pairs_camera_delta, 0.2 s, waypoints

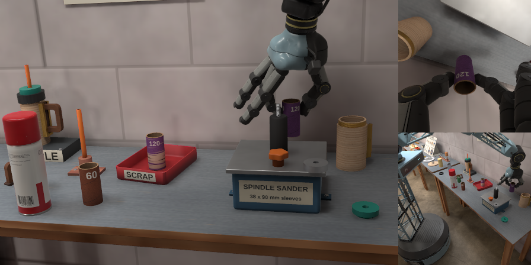R 195 -54 1108, -1 83 55, -99 6 -11, 30, tips 0 -28 175, 30 104 173, 0 25 177, -30 106 171. Base. Camera 424, -6 -95 -30

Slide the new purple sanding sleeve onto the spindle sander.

position x=-12 y=-27 z=-47 rotation rx=-0.1 ry=-1.6 rz=+0.0 grip=-15 thumb thumb_x=+0 thumb_y=+14 thumb_z=-5 index index_x=+0 index_y=+5 index_z=-3 middle middle_x=+0 middle_y=-22 middle_z=-8 ring ring_x=+0 ring_y=-5 ring_z=+3
